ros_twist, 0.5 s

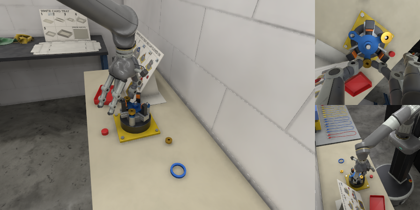R 632 124 126, 0 0 -100, -98 -19 0, 21, tips 0 -24 175, 30 105 172, 0 20 177, -30 105 171. Camera 337 -386 523, 54 59 -60, 77 -64 7

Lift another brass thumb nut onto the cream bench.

twist: {linear: {x: 0.014, y: -0.007, z: 0.088}, angular: {x: 0.00, y: 0.00, z: 0.14}}
gripper: {position: 0.006}
thumb: {thumb_x: 0.000, thumb_y: 0.000, thumb_z: 0.000}
index: {index_x: 0.000, index_y: -0.012, index_z: 0.005}
middle: {middle_x: 0.000, middle_y: 0.000, middle_z: 0.000}
ring: {ring_x: 0.000, ring_y: -0.014, ring_z: 0.005}
